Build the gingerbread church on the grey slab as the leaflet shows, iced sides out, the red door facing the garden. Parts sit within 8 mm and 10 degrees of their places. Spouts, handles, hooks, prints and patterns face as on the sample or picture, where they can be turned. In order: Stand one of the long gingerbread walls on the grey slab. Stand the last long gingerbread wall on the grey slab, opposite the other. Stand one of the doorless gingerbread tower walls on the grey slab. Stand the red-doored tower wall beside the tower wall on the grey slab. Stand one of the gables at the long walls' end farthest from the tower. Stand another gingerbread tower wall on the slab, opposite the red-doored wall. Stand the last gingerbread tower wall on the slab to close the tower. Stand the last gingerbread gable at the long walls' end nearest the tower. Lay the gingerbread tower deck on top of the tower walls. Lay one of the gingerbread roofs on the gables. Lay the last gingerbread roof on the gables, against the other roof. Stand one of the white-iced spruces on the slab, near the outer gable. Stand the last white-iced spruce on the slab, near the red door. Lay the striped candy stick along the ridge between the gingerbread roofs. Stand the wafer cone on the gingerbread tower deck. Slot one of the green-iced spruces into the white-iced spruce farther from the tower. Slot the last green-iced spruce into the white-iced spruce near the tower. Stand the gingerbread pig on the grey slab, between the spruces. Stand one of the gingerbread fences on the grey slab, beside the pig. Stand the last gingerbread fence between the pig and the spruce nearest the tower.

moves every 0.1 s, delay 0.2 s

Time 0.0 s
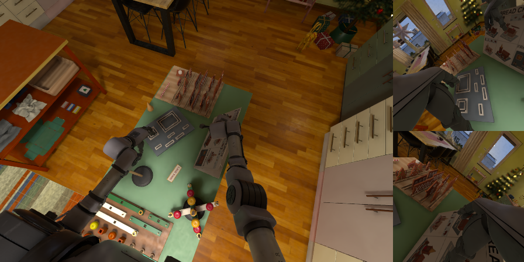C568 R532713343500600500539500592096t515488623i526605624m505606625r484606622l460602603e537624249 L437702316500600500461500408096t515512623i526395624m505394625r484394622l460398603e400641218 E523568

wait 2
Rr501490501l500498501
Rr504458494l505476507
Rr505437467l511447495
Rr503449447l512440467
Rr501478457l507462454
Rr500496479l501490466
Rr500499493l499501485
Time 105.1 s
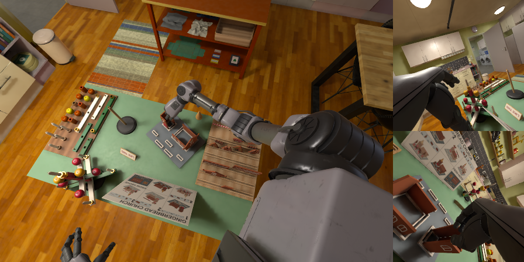C569 R470703351470593520438497422016t515532625i522562625m505562625r489540566l473538560e552640307 L423649214472582549579549464096t515512623i526395624m505394625r484394622l460398603e527642148 E441569

R533496457498494496500
R532497456498494495500
R531497456498494495500
R532498457498494495500
R533498457498494495500
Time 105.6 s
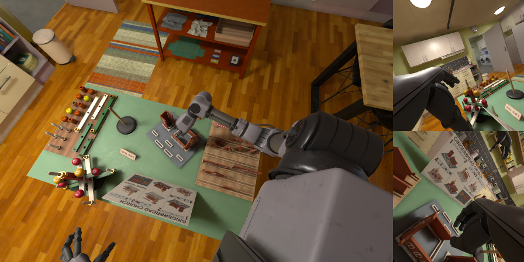C569 R488701328477596516446501416021t515529625i522565625m505565625r489540566l473538560e573644295 L423649214472582549579549464096t515512623i526395624m505394625r484394622l460398603e526642148 E441569

R533499456498493495500
R532499457498493495500
R533499457499494495500
R533500456498494495500
R533501456498493495500
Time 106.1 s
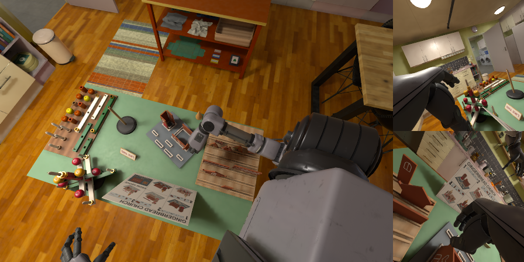C569 R505700305484598511456503410021t515529625i522565625m505565625r489540566l473538560e588643280 L423649214472582549579549464096t515512623i526395624m505394625r484394622l460398603e527642148 E441569

R532501458498493496500
R533503457498494495500
R534505456498494495500
R533506457497494495500
R532504460497495495500
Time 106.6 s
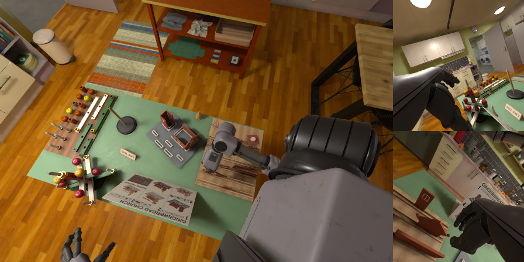C569 R524701283491599507467504406021t515529625i522565625m505565625r489540566l473538560e597639258 L423649214472582549579549464096t515512623i526395624m505394625r484394622l460398603e527642148 E441569

R532502464497496495500
R528502470497496496500
R522503479497497497500
R514504487498498498500
R507505494
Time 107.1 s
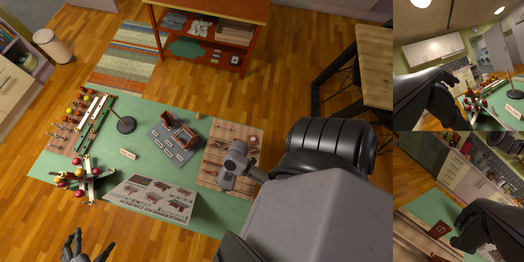C569 R541703263498600502476502403021t515529625i522565625m505565625r489540566l473538560e601631236 L423649214472582549579549464096t515512623i526395624m505394625r484394622l460398603e527642148 E441569

R502504498
hold
hold
hold
hold
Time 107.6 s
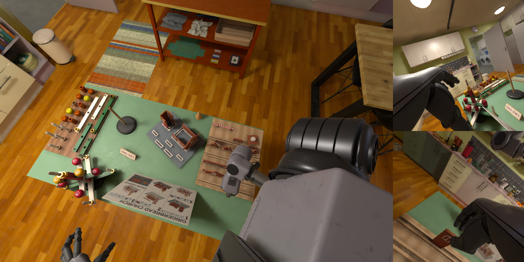C569 R545704259500600500477500403021t515529625i522565625m505565625r489540566l473538560e602629233 L423649214472582549579549464096t515512623i526395624m505394625r484394622l460398603e527642148 E441569

R499505499
R498511499t500502500i500499500m500498500
R498517499t500503500m500499500
R499519499t501508498i500497499m500497499r500500499l500500498
R499515500t500503500i500498500m500498500r500500501l500499500
R500511500t500504500i500496500m500496500
